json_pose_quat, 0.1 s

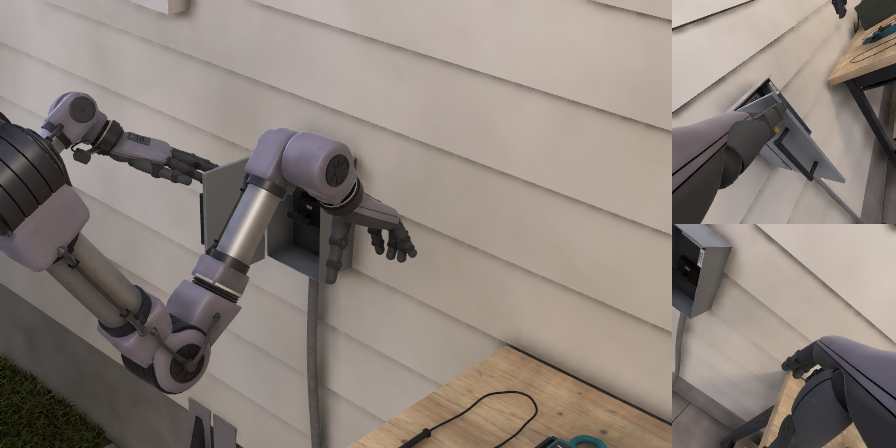R 549 -292 1125, 0 0 -100, 100 0 0, 96, tips 15 -12 123, 26 105 124, 5 106 125, -16 106 122, -40 102 103. L 574 196 1046, 21 -18 -96, -71 65 -28, 28, tips 56 -104 75, 30 -140 101, 5 -154 102, -20 -145 98, -44 -120 89. Base. Camera -528 -1252 1920, 65 61 -45, 69 -72 2
{"right": {"position": [0.549, -0.292, 1.125], "rotation": [0.000, -0.707, -0.707, 0.000], "gripper": 0.096, "thumb": [0.015, -0.012, 0.123], "index": [0.026, 0.105, 0.124], "middle": [0.005, 0.106, 0.125], "ring": [-0.016, 0.106, 0.122], "little": [-0.040, 0.102, 0.103]}, "left": {"position": [0.574, 0.196, 1.046], "rotation": [0.058, -0.401, 0.905, -0.126], "gripper": 0.028, "thumb": [0.056, -0.104, 0.075], "index": [0.030, -0.140, 0.101], "middle": [0.005, -0.154, 0.102], "ring": [-0.020, -0.145, 0.098], "little": [-0.044, -0.120, 0.089]}, "base": [0.000, 0.000, 0.000]}

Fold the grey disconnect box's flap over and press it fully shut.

{"right": {"position": [0.549, -0.293, 1.125]}, "left": {"position": [0.582, 0.151, 1.045], "rotation": [0.057, -0.401, 0.906, -0.126], "index": [0.030, -0.143, 0.097], "middle": [0.005, -0.153, 0.102], "little": [-0.045, -0.122, 0.085]}}
